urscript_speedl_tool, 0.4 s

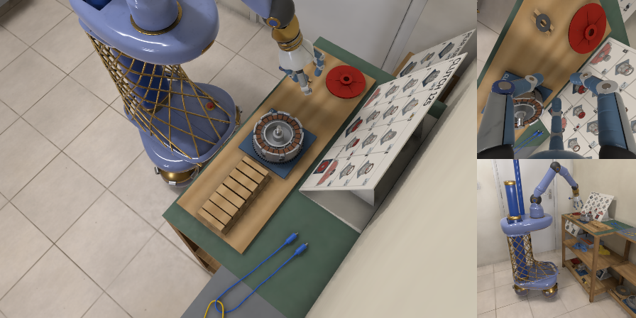R 140 884 632, 35 94 -6, 82 -33 -46, 49, tips 0 -32 147, 29 17 147, -28 16 146. Base. Camera 1838, -4 91 41, 100 5 0

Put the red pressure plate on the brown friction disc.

speedl(in_tool([0.172, 0.109, 0.098, 0.57, -0.23, 0.32]), a=5)
rq_move(168)
set_thumb([0.000, 0.000, 0.000])
set_index([0.000, 0.000, 0.000])
set_middle([0.000, 0.000, 0.000])
set_base([0.000, 0.000, 0.000])
